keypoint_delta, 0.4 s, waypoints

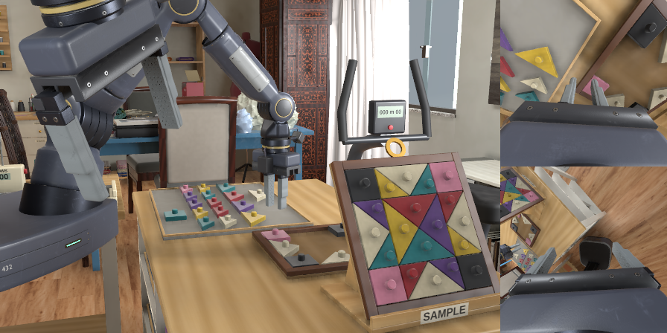R -104 72 464, 19 92 34, -41 39 -82, 110. L 58 316 1191, 0 100 0, 69 0 -72, 28. Base. Camera 1197, 0 19 98, 100 1 0

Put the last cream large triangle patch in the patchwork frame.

R500500500 L485500655502500500497500496 B500500500
